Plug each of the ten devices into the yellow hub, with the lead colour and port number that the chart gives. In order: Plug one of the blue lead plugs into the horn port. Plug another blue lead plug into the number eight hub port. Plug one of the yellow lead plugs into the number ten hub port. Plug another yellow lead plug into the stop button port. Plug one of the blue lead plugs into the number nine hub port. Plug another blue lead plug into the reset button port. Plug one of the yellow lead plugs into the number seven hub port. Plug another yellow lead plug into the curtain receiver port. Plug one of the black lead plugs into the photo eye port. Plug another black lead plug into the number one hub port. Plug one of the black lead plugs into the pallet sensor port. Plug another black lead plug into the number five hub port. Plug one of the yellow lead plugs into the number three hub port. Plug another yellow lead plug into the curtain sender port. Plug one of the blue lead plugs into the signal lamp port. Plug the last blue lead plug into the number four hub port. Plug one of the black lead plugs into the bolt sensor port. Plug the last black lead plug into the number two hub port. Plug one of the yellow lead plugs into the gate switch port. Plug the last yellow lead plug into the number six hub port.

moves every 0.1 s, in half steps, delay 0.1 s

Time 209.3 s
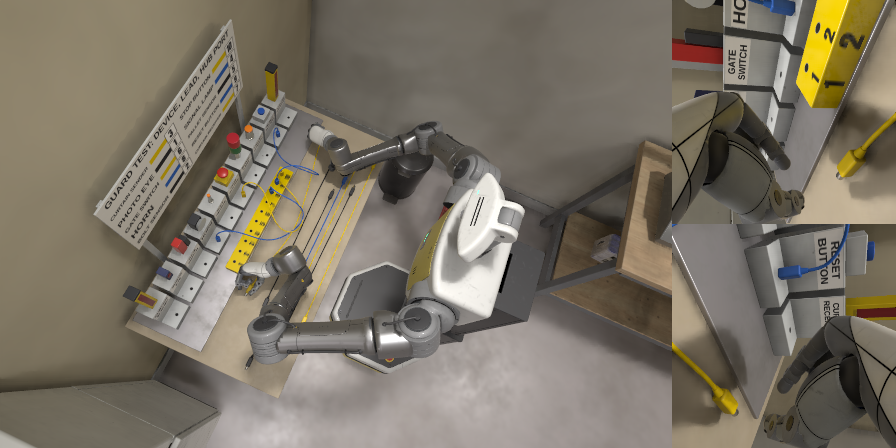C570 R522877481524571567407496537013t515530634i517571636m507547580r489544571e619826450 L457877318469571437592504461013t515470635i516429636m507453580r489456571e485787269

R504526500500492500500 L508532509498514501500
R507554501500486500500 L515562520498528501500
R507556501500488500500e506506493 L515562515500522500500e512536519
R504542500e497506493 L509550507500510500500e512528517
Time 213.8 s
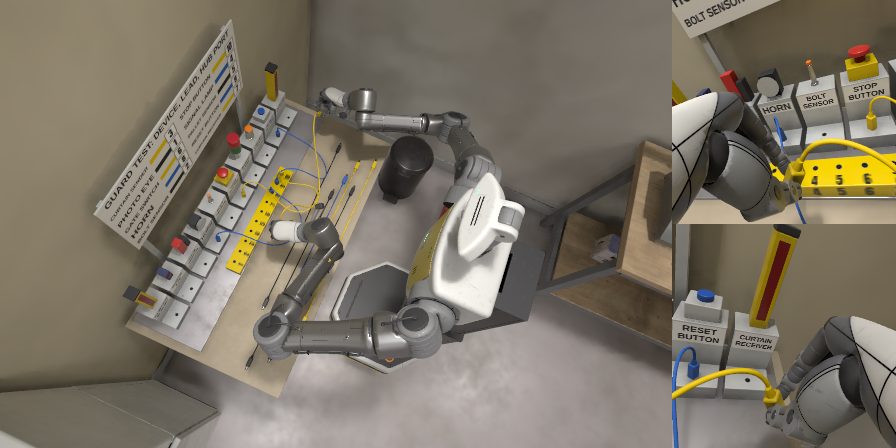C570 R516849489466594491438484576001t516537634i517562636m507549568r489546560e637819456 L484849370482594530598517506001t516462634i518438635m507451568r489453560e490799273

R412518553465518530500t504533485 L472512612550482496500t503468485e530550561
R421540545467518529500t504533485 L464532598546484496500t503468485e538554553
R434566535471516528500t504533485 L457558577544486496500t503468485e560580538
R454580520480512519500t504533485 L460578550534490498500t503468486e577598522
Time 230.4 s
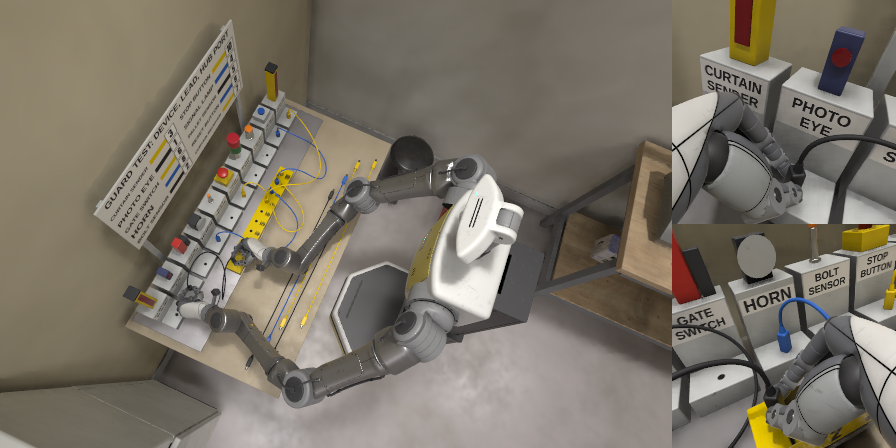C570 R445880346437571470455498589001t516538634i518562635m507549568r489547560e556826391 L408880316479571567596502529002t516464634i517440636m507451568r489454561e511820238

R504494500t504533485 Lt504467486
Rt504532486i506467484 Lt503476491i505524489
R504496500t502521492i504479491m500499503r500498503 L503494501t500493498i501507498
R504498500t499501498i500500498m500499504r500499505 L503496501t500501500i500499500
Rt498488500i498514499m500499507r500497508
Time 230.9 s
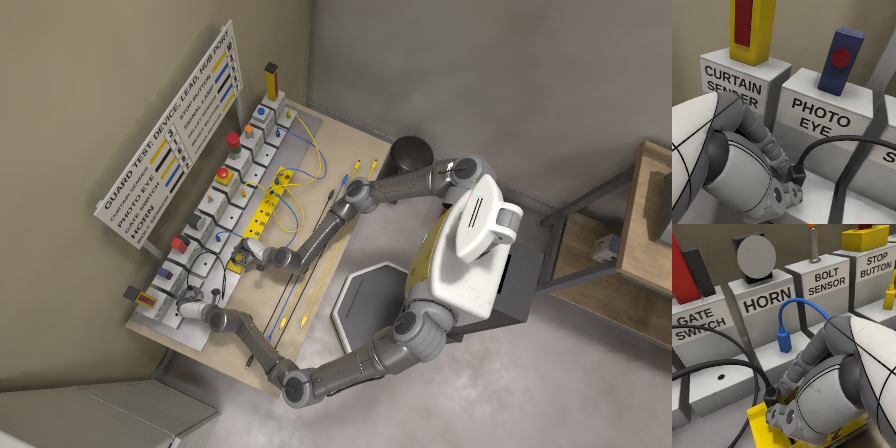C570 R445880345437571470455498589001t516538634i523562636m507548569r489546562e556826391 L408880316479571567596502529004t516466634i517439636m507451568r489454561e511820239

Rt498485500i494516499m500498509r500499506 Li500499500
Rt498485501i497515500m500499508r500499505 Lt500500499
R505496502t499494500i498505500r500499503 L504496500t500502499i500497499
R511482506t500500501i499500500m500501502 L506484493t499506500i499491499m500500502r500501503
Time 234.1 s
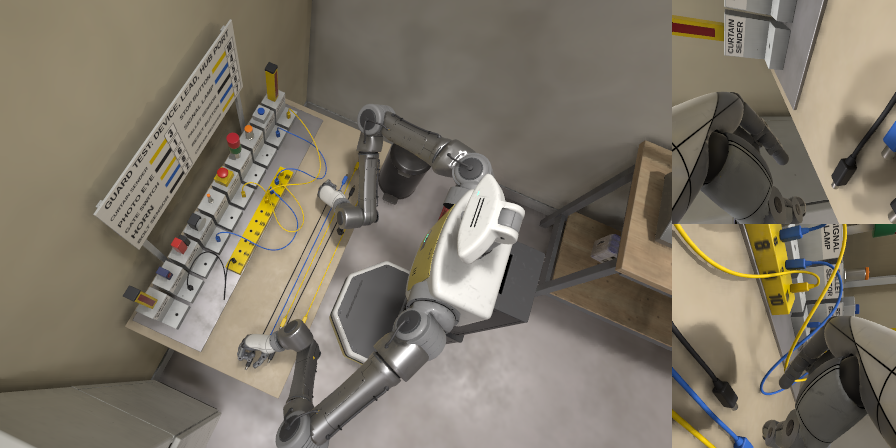C570 R534877418529571564411495545021t514525634i517577635m507547580r489543572e563795446 L463877257469571437592504460022t514476634i516423635m507453580r489456571e509786210

hold
hold
L501498502
hold
R503498501
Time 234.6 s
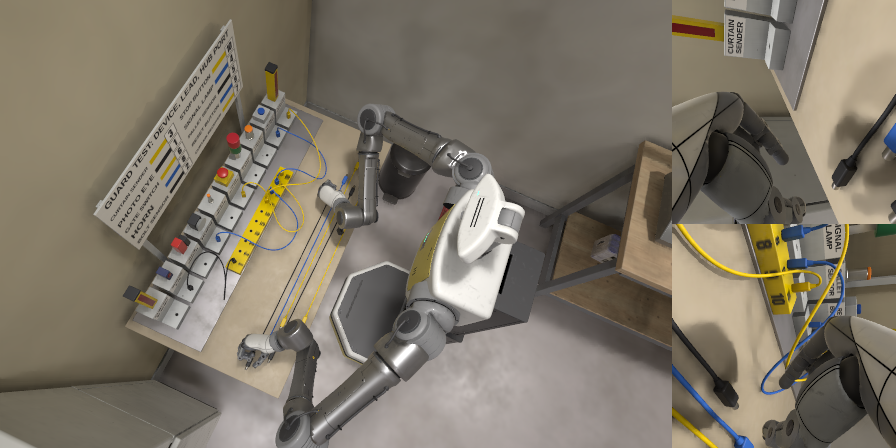C570 R534877418529571564411496545021t514525634i517577635m507547580r489543572e563795446 L463877258469571437592504460022t514476634i516423635m507453580r489456571e509786210

hold
Rt500499500i500501500 Lt500501500i500499500
R501520502501496502500t501503500i500497500 L504518500t501497500i500502500
R499550503501490502500t501504500i500496500 L504550498498500501500i500504500
R500562504500490500500 L502562499
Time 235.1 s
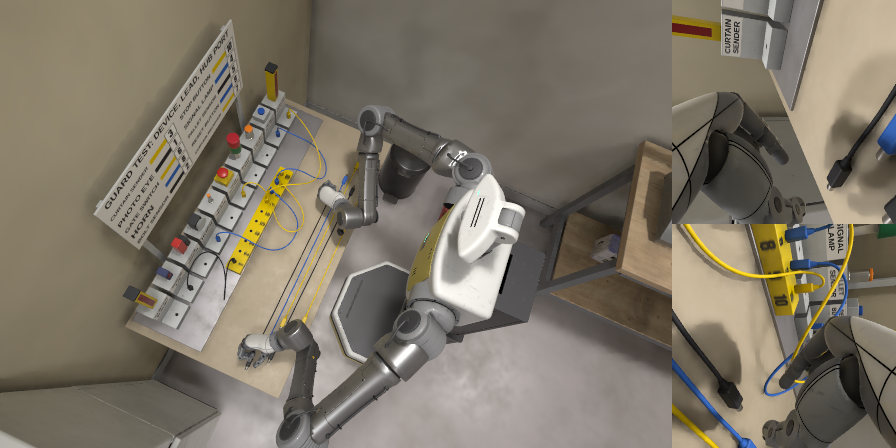C570 R533882418527571565409495542018t515526634i517575635m507547580r489543572e564798444 L463882257469571436592504460020t515474634i516424635m507453580r489456571e509790212

R500554504500494500500t501503500i500496500e499524483 L503554501t501497500i500504500
R503538501t500503500i499496500e496516486 L503536501i500504500
R502524499t501503500i500496500 L504522500t501497500i500504500
R502512499t501503500i500496500 L504512500i500504500
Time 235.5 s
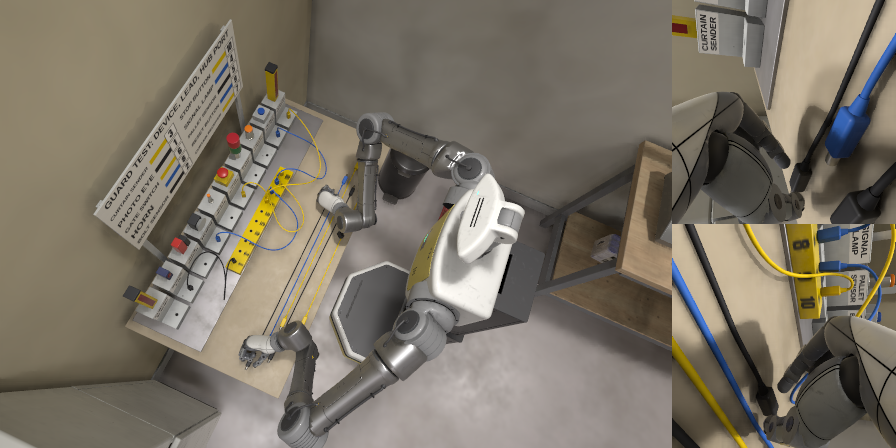C570 R533891418525570566408496540013t515530634i516571635m507547580r489543572e564801442 L463891257469570436592504460015t515472634i517428635m507453580r489456571e509796214

Rt500503500i500495500 Lt500497500i500504500
Rt500503500 Li500504500
Rt500503500i500495500 Lt500497500i500504500
Rt501504500i501495500 Li500504500
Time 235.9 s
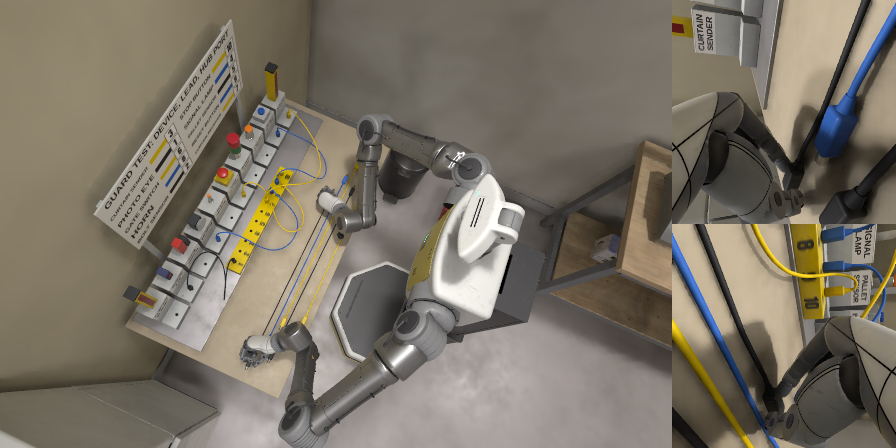C570 R533892418525571566408495540007t516533634i517566636m507547580r489543572e564802441 L463892257469571436592504460009t515469634i517434635m507453580r489456571e510797215

R503500501i501495500 Lt500497500i500504500
Rt501504500i501495500 Lt500497500i500505500
Rt501507498i501492497r500500499 Li500505500
Rt502520494i503479492m500500497r500500497 Lt500501501i500501500
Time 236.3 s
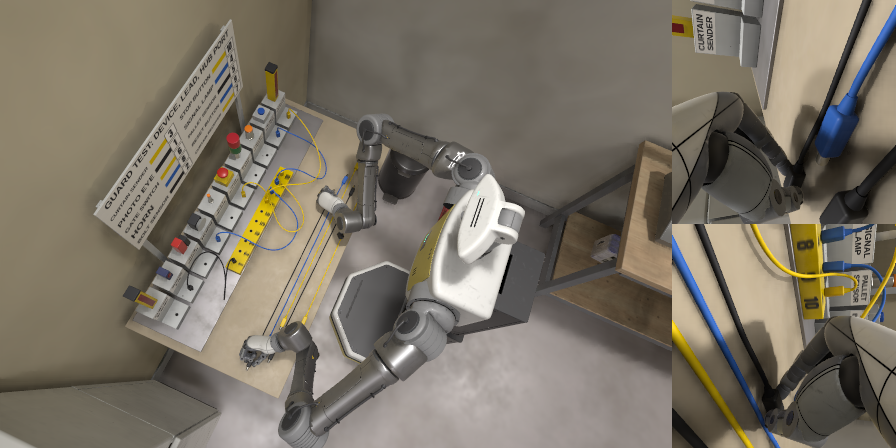C570 R533892418525571566408495540004t516534635i517563636m507547580r489543572e564802441 L463892257469571436592504460005t516466634i517437636m507453580r489456571e510797215

Rt504532487i506469485 Lt501488497i502513495m500500498r500500499
Rt504535485i506468483m500500496r500500497 Lt503475491i505524489m500500496r500500497
Rt504535485m500500497r500500497 Lt504467485i506530484
Rt504535485m500500497r500500497 Lt504468486m500500497r500500497
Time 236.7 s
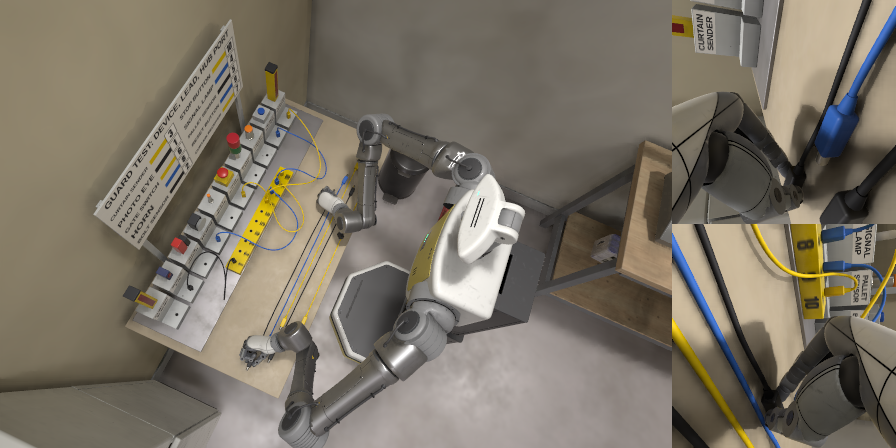C570 R533892418525571566408496540002t516535634i518560635m507547576r489543568e564802441 L463892257469571436592504460003t516465634i517440635m507452577r489456569e510797215

R503490501499500503500t504535485i506468483m500500497r500500497 L504482505501500502500t503468486i506531484m500500497r500500497
R503462497495502504500t504535485m500500497r500501497 L511448511504498500500t503468486m500500497r500500497
R504432494489504509500t504535485m500500497r500501497 L517412519514496498500t504468486m500500497r500500497e496446476
R507410495480508519500t504535485m500500497r500501497e519448549 L523386529528492499500t504468486m500500497r500499497e500426465
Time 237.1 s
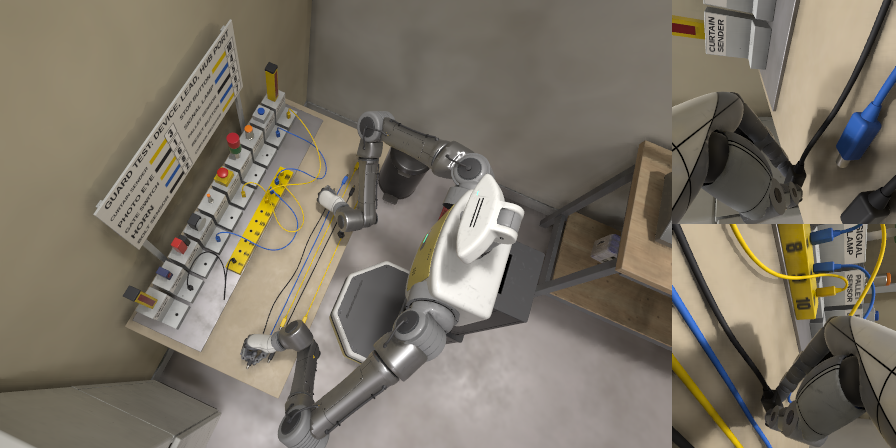C570 R533887417524573564409495541002t516536634i518560635m507547573r489544564e564801443 L464885259470573438592505461002t516464634i518440635m507452574r489456566e510794213

R509400501472512525500t504535485m500500497r500501497e534440559 L525378544539488499500t504469486m500500497r500499497e505428465
R509396505469514529500t504535485m500500497e546438563 L525388563542486497500t504469486m500500497r500499497e502446480
R497400514469514529500t504535485m500501497r500501499e555436562 L518404584542486497500t504469486m500500497e491470499
R476414530469514529500t504534485r500502499e557434558 L512428604542486497500t504469486m500499497r500499498e478498525
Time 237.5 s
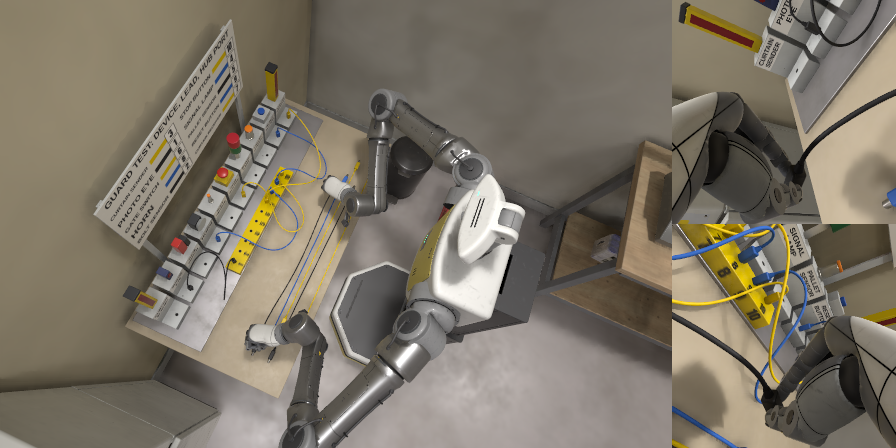C570 R533864417511590543415486551002t516536634i517560635m507548569r489545561e575785459 L470859273476589462595514474002t516464633i518439635m507452570r489455562e510778206

R453430544469514529500t504534485e562436554 L507450619542486497500t504469486
R438448553469514529500t504534485e560444544 L503466625542486497500t504469486r500498499
R430462556469514529500t504534485e556458535 L501474626542486497500t504469486
R427472557468514531500t504534485e550470526 L501480626542488497500t504469486
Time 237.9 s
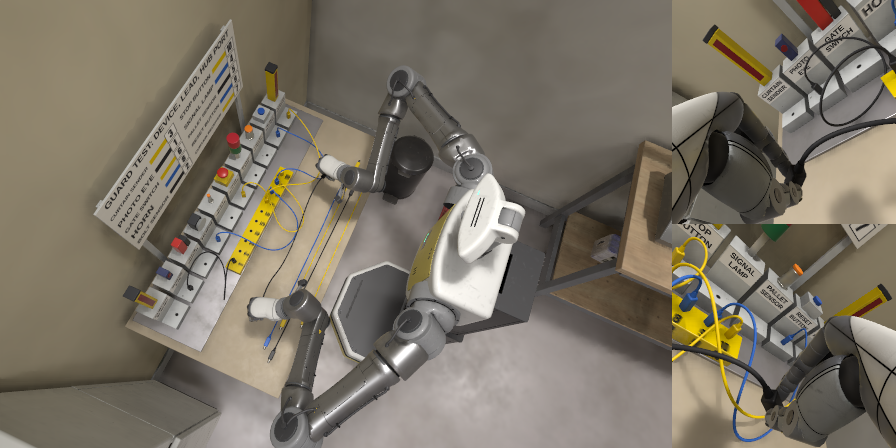C570 R522853425497597523424483562002t516536634i517560635m507549568r489547560e584775466 L471852297481597486598517487002t516464633i518439635m507451568r489454560e505783213

R425480558468514531500t504534485 L501484626543488499500t504469486
R425486558468514531500t504534485 L501488626543486499500t504469486
R425492558468514531500t504534485 L499492624543486499500t504469486e485562578
R423496559468512531500t504534485 L497496625543488499500t504469486e491560580
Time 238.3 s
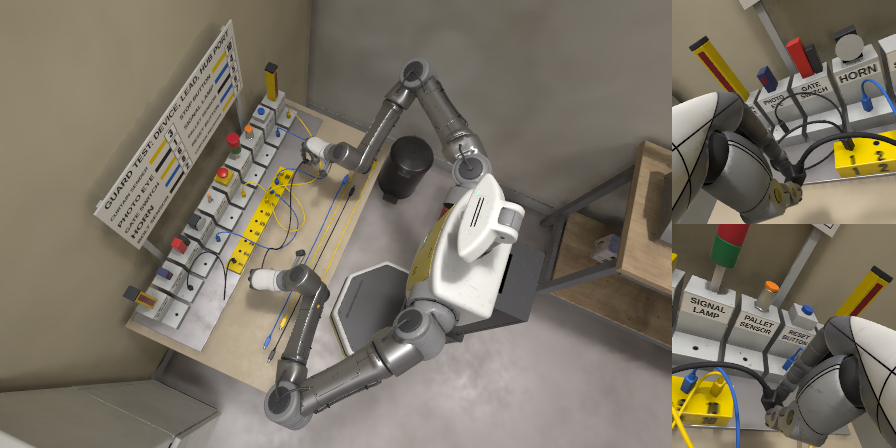C570 R502849438475597499436484575002t516536634i517560635m507549568r489547560e595772471 L470849329483597519599516505002t516464633i518439635m507451568r489453560e499799232

R422500557468512531500t504534485 L497498625545488498500t504469487e499562583
R423506554468514531500t504534485 L497502625545486498500t504469487e504564585
R423512554468514533500t504534485 L496506623543486499500t504469486e512564589
R424524552468514533500t504534485 L492512623543488499500t504469486e519564590
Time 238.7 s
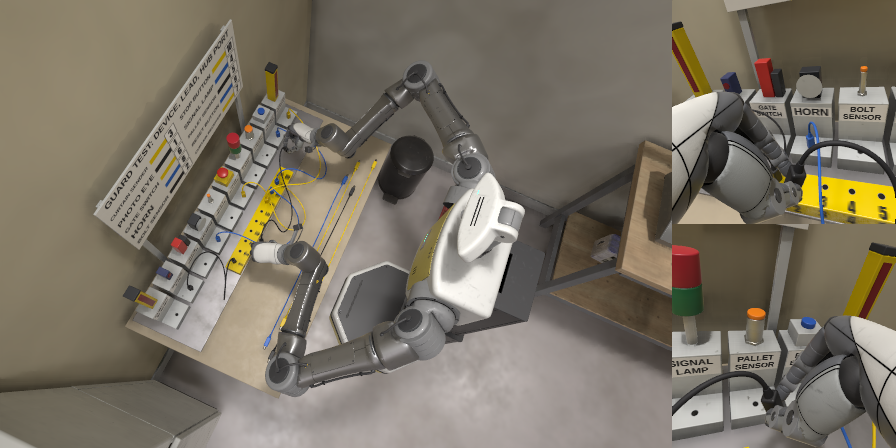C570 R486850448456588482445490583002t516536634i517560635m507549568r489547560e597775471 L470849355482588544598511518002t516464634i518439635m507451568r489453560e499808246

R432542544471514530500t504534485 L484526616543488499500t504469486e525560585
R445566530476512525500t504534485e496626456 L472552597537488500500t504469486e531554574
R462580518482508519500t504534485e504638442 L466572569527492502500t504469486e533546558
R481582510491506510500t504534485e499608446 L471584534514496503500t504469486e529536538
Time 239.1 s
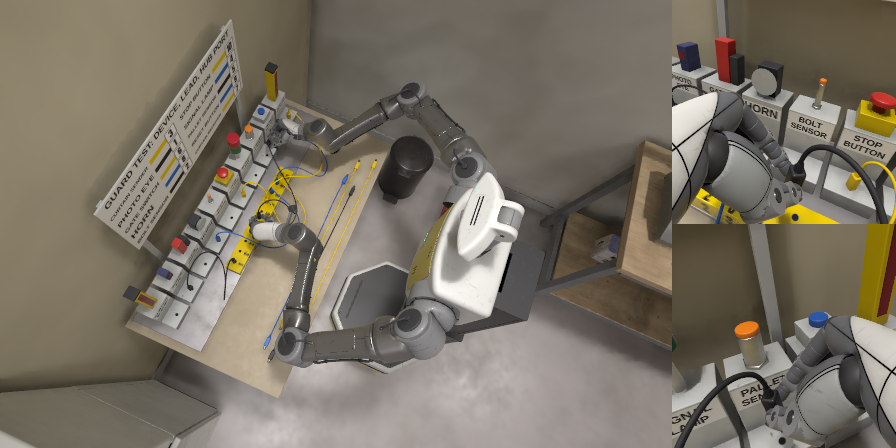C570 R471860457439573470453497588002t516536634i517560635m507549568r489547560e596793466 L465857379479574564596503528002t516464633i518439635m507451568r489453560e504821265

R491568504498504505500t504534485e491576454 L480582509t504469486e525526522
R497550497t504534485e494560461 L488566498t504469486e519520514
R502536495t504535485e497548468 L496546495t504469487e513514510
Rt504535485e498528479 L499524494t505469487
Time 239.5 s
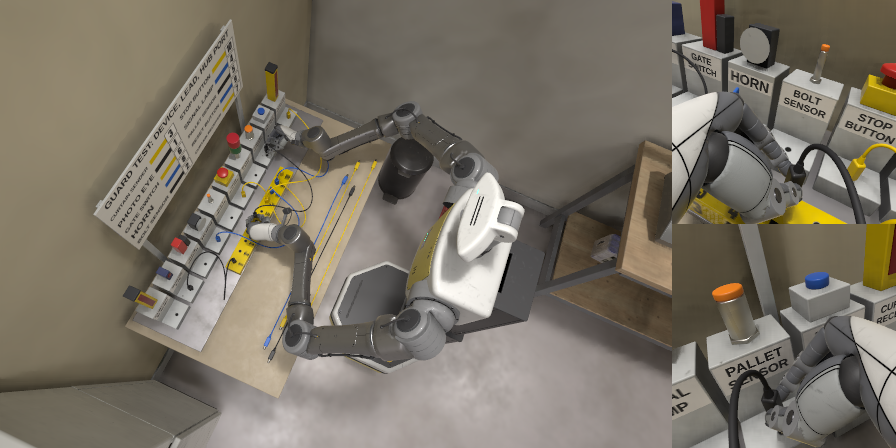C570 R469874458436571469455498589002t516536634i517560635m507549568r489547560e596812456 L461873383478571567596502529002t516464633i518439635m507451568r489453560e510828271

R501504497t504535485i506467483 Lt505469486
Rt504535485 Lt505469486
R501498497t504535484 Lt505469486
Rt504535484i506466482 Lt505469486
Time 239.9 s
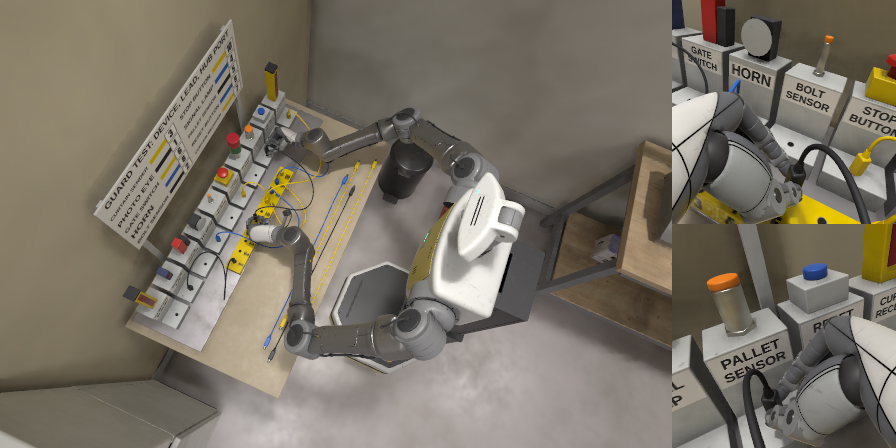C570 R469875458436571470455498590002t516536634i518560636m507548568r489547560e597814455 L461874383478571567596503529002t516464633i518439635m507451568r489453560e510828271

Rt504535484 Lt505469486
R500496496t504535484 L502498495t505469487
R499496494t504535484 L501498493t505469487
Rt504535484 Lt505469486
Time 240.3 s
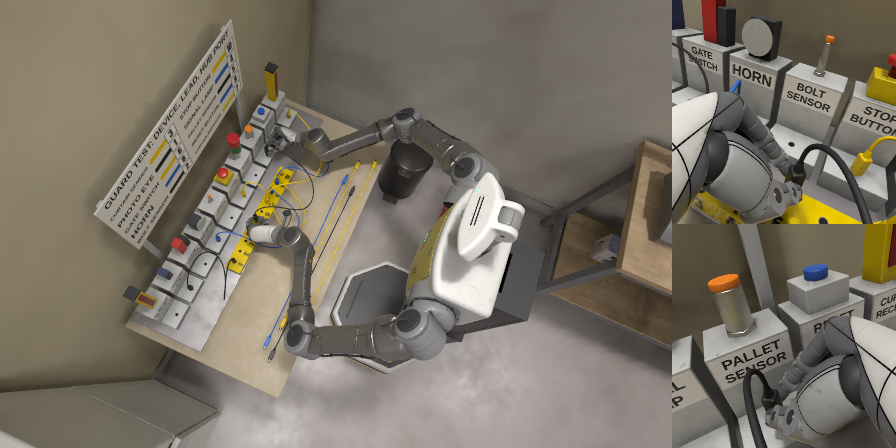C570 R469874458436571470455498590002t516536634i518560636m507548568r489547560e596814455 L461874382478571567596503529002t516464634i518439635m507451568r489453560e510828270

Rt504535484 Lt505469486
Rt504535484 Lt505469486
Rt504535484 Lt505469487
R501498497t504535484 L502500499t505469487
R504502498t504535484 L504502498t505469486
R506506498t504535484 L506506498t505469486
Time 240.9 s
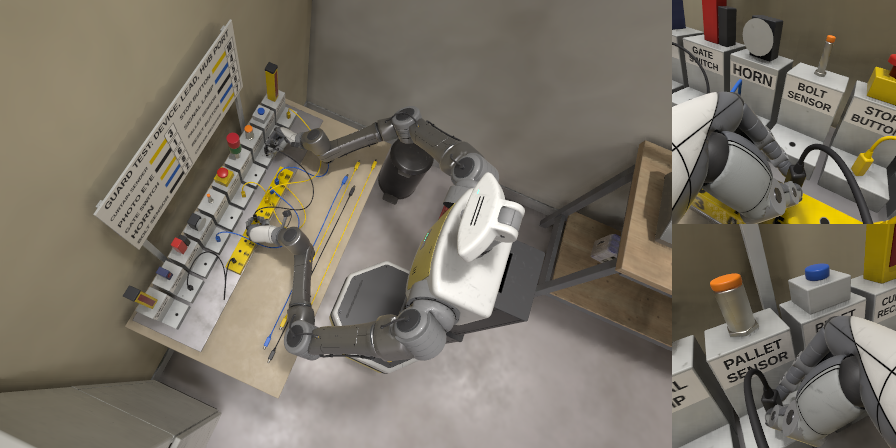C570 R469874458436571470455498589002t516536634i518560636m507548568r489547560e596814455 L461875382478571567596503529002t516464634i518439635m507451568r489453560e510828270

R506510498t504535484 L504512498t505469486
R503512497t504535484 L502516499t505469486
R501512497t504535484 L502516499t505469486
R502510499t504535484 L503512497t505469487
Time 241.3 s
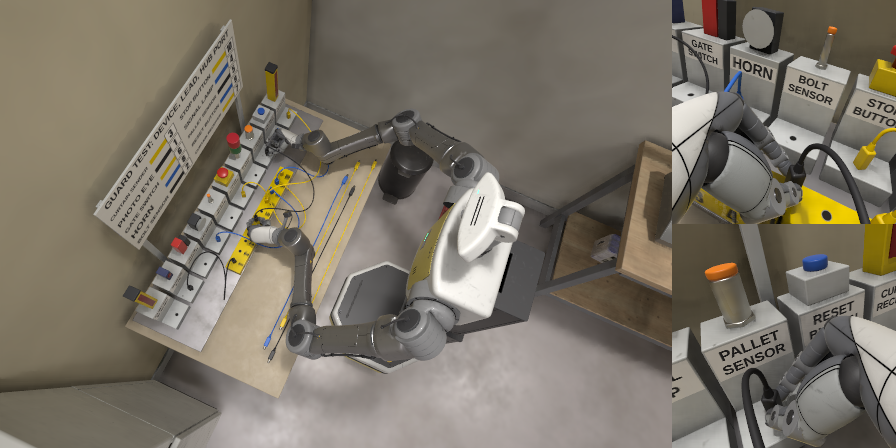C570 R469877458436571470455498589002t516536634i518560636m507548568r489547560e597816453 L461878383478571567596503529002t516464633i518439635m507451568r489453560e511829271

Rt504535484 Lt504468486i506533483
Rt504535484 L501504497t504468486
Rt504535485 Lt504468486
Rt504535485 Lt504467486
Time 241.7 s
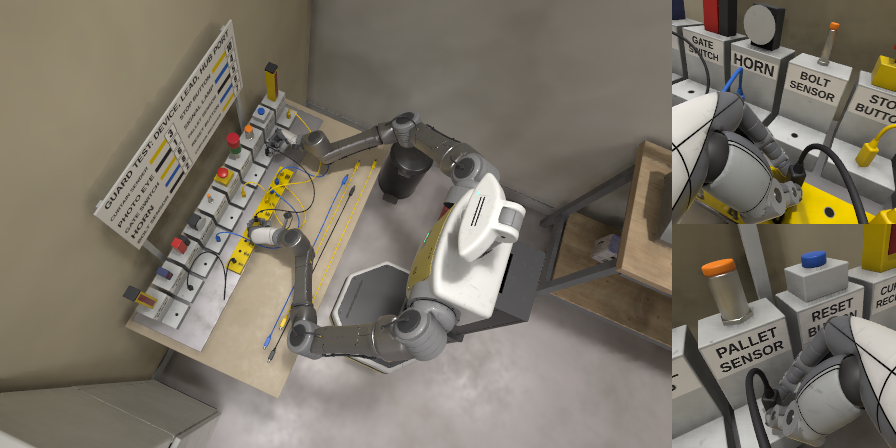C570 R469878458436571470455498589002t516536634i518560636m507548568r489547560e597817452 L461879382477571567596503529002t516464633i518439635m507451568r489453560e512830271

R501502497t504535484 Lt504467486
R501508497t504535484 L501508497t504467486
R500516496t504535484 L501516497t504467486i507534483
R501520497t504535484 L502522499t504467486
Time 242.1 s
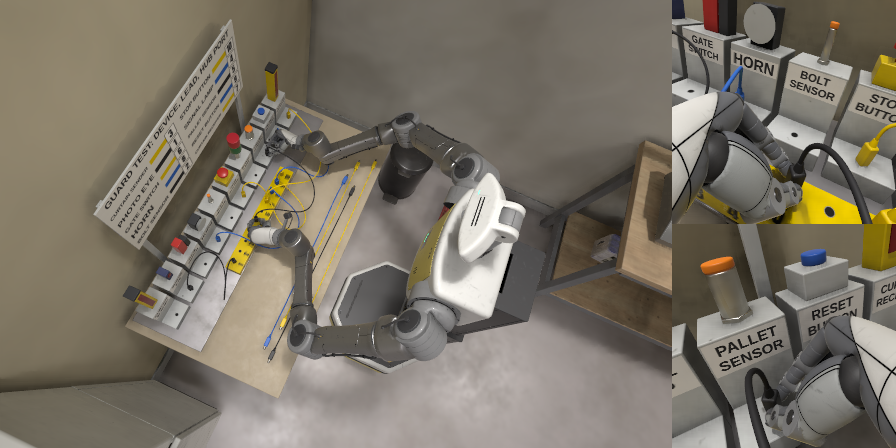C570 R469879458436570470455498589002t516536634i518561636m507548568r489547560e596818452 L461879382477571567596503529002t516464634i518439636m507451568r489453560e513830271

R501524497t504535485 L500524500t504467486
Rt504535485 L501520502t504467486i507535482
Rt504535485 Lt504467486
Rt504535485 Lt504467486
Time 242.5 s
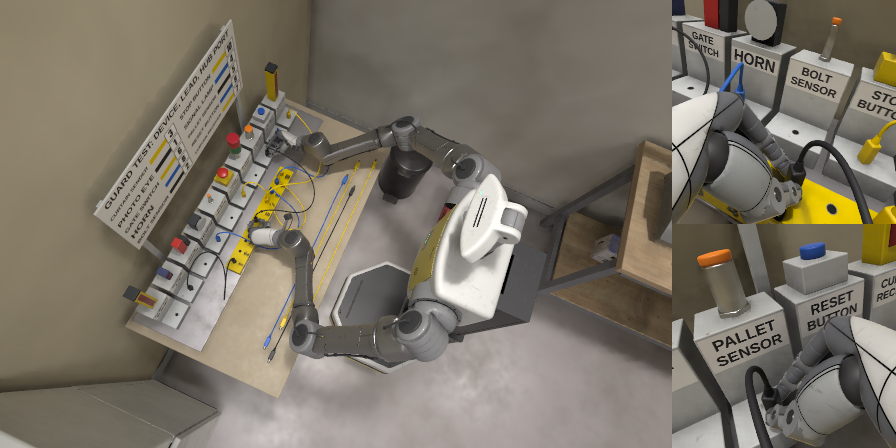C570 R469880458435570470455497589001t516537634i518561636m507548568r489547560e596819450 L461880382477570567596503529002t516463634i517439636m507451568r489453560e513831272

R501514497t504535485 Lt504467485
Rt504535485 Lt504467485
R501504497t504535485 L500504500t504467485e494496501
R501492497t504535485 L500494500t504467485e488492498
R501492497t504535484 L502492499t504467485
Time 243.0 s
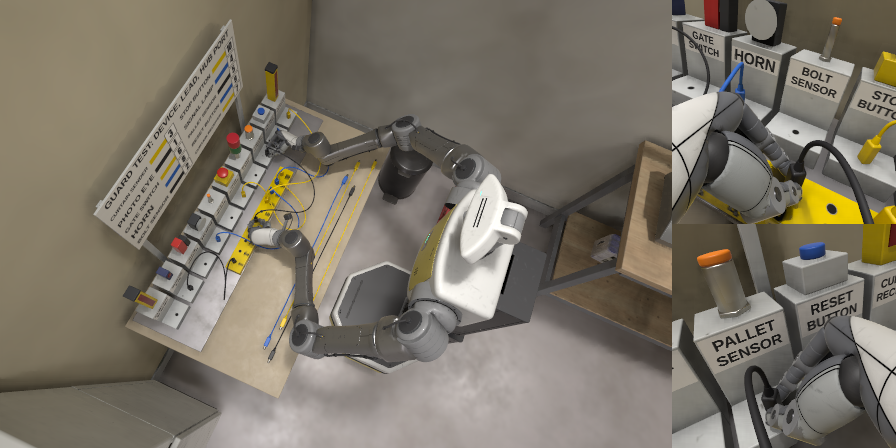C570 R469880458436570470455498590001t516537634i518561636m507548568r489547560e596819451 L461880382477570567596503529002t516463634i518439636m507451568r489453560e513831272

R501492497t504535484 Lt504466485
Rt505535484i507465482 Lt504466485i507536481
Rt505535484 Lt504466485
Rt504535484i507465482 Lt504466486i507535482
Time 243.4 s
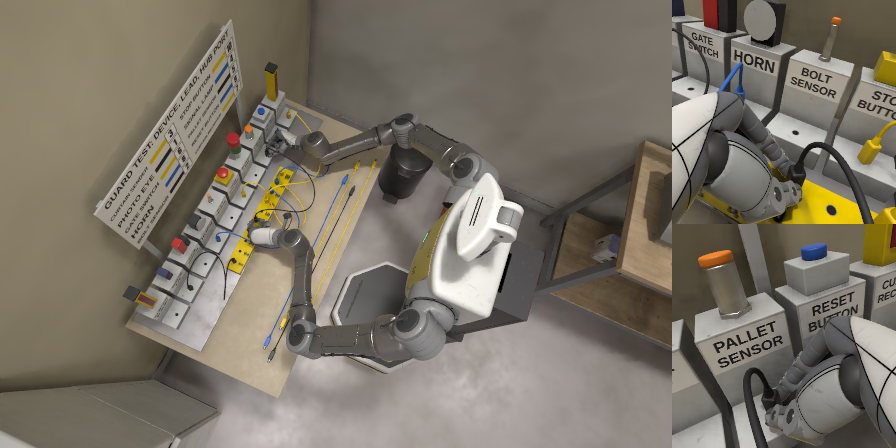C570 R469880458436571470455498590002t516536635i517561636m507548568r489547560e597818452 L461880382478571567596503529002t516464634i517439636m507451568r489453560e512830271

R503496497t503526489i505475488m500500502r500499502 Lt503474490i505526488m500500502r500501502
Rt500507497i501496497m500500505r500499505 L502498499t500494497i501504496m500504505r500501505
R503498497t498491499i499514499m500497509r500497509 Lt498509500i499487499m500502510r500504508
Rt498487500i499516499m500499506r500499508 Lt498513500i499483499m500501506r500501507
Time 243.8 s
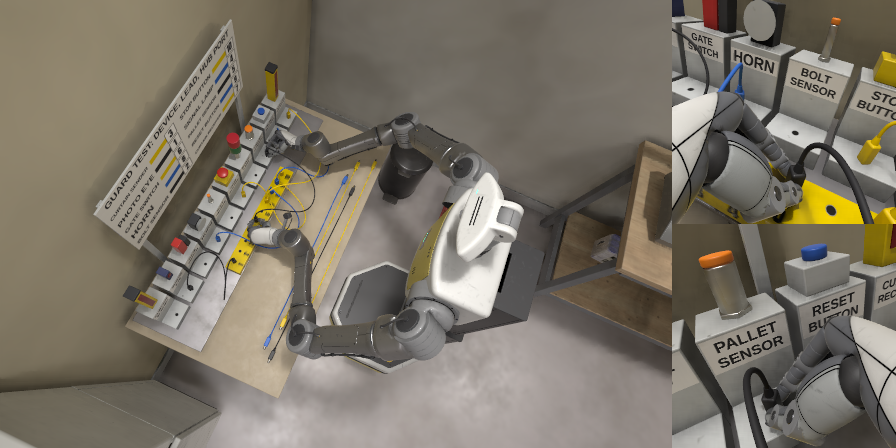C570 R469880458436571470455498589003t516536634i517563636m507548571r489546563e597818452 L461880383478571567596503529002t516464634i517438635m507454571r489454564e512830272

Rt498486500i499517500r500499507 Lt498514500i499483500m500500504r500501506
R502496499t499493500i500507500m500500502r500499506 L502498495t499507500i500492500m499500502r500500504
R507484501t500499500i500501500m499500505e498484512 L504486490t500501500i500499500m499499504r500501502
R516468506i500498500r500499503e508472525 L506468482
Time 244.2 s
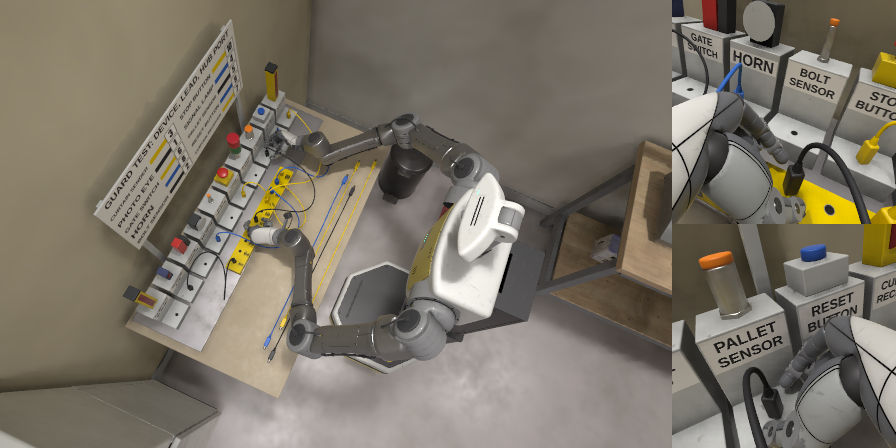C570 R469879458436571470455498590023t514523634i516579635m507547577r489544573e597817453 L461879382478571567596503529024t514477634i516421635m507454578r489456571e512830271

R528442510e521456539 L510442472
R536422513503498497500r500499500e528438551 L514420461497502499500m500500501
R536406513514494487500r500500498e514404559 L515406459483506501500i500501500
R537402510527488476500r500501497e500376561 L515404459464512502500
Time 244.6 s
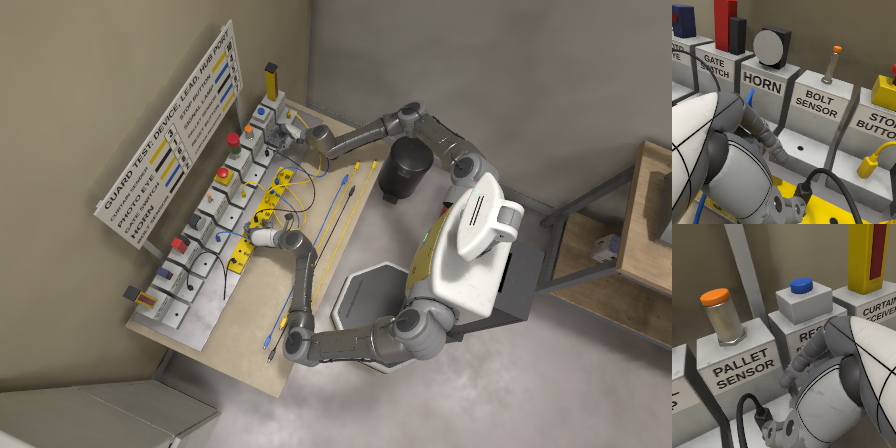C570 R475866461437572471455497589022t514524634i516578635m506547580r489543575e603803463 L463866376478573565596503528022t514476634i517422635m506453580r489457571e506824262

R554420505532484469500e505376552 L520422444455514502500
R578446499533484466500e519394540 L525446426452516501500
R593462493535484465500e523410529 L532464412451516501500
R599476486535484465500 L534476407451516503500
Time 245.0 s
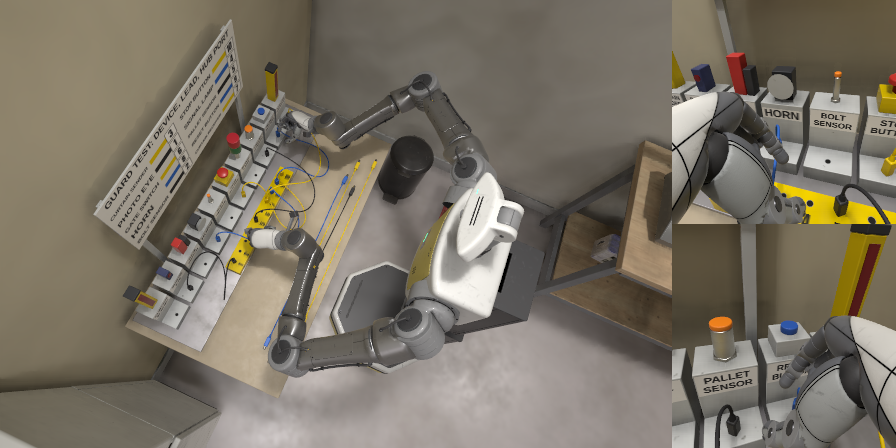C570 R487853462454587483446488583022t514524634i516578635m506547580r489544572e606785471 L467853364482587545598511518022t514476634i517422635m506453580r489457571e499813257

R600490484535484465500 L535488404451514503500
R599496482535486465500 L534496405451514501500e483454466
R597502483533486466500 L532504406451514501500e486456467
R597506483533484466500 L532506406452514501500e491464469
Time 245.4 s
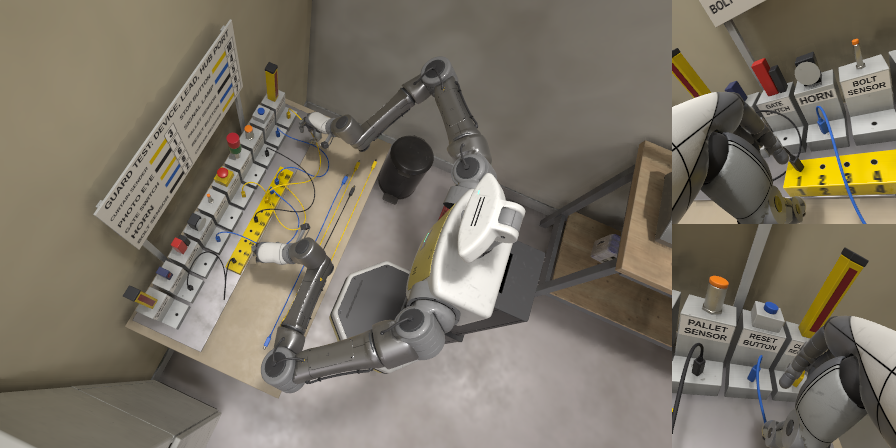C570 R511850460480598506433482572022t514524634i516578635m506547580r489544572e614771475 L475850340482598511598518499022t514476634i517422635m506453580r489457571e495801246

R599508482535484465500 L535508404452514501500e496470471
R601512481535486465500 L535512404451514501500
R598520480535486465500e497506499 L534520407451514501500
R596528481535486465500e492518497 L533526410451514501500
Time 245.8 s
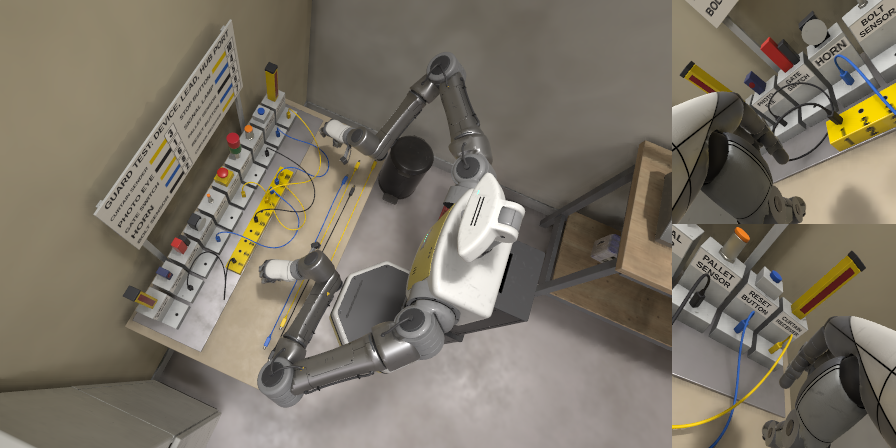C570 R530852458499596527423482561022t514524634i516578635m506547580r489544572e616769476 L481852322480596483597518485022t514476634i517422635m506453580r489457571e495797241

R591538483535486465500e487530495 L532536412451514501500
R586550483535486465500e482544493 L531548415451514501500
R575566483535486465500e470562487 L528566427451514501500
R563578484534486468500e463574479 L525580441455514502500e494516533
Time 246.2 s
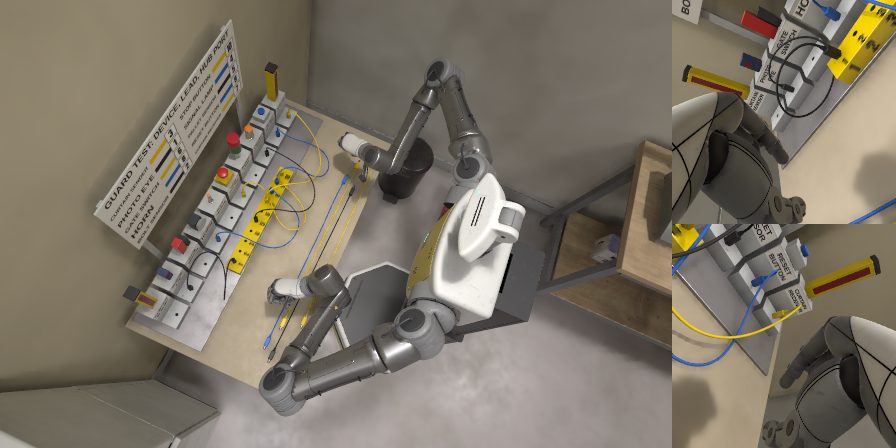C570 R553861455519582554412489547022t514524634i516578635m506547580r489544572e614779474 L488861300473582449594510467022t514476634i517422635m506453580r489457571e496798238

R542580491523490477500e469566478 L516578461470510500500e490512539
R522568495511496489500e480550483 L507566480485504500500e499516524
R509540496 L505540491e505516511
hold
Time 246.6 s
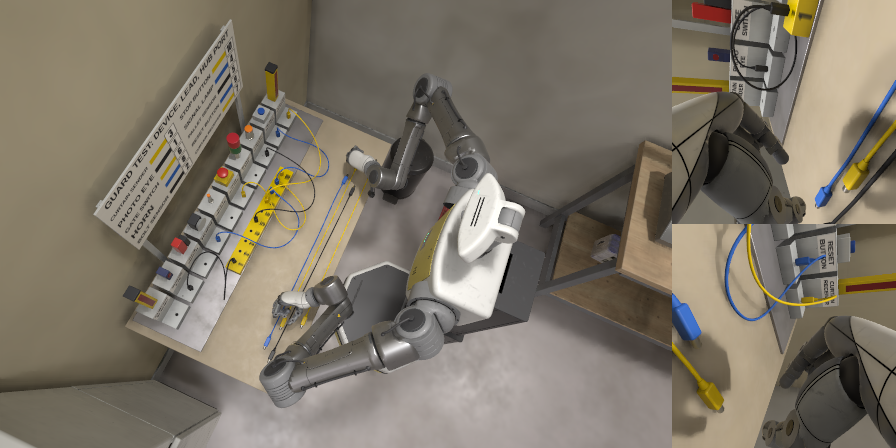C570 R560876454525571566409495540022t514524634i516578635m506547580r489544572e609790470 L491876292469571436592504460022t514476634i517422635m506453580r489457571e496801243

hold
R502498499
hold
hold
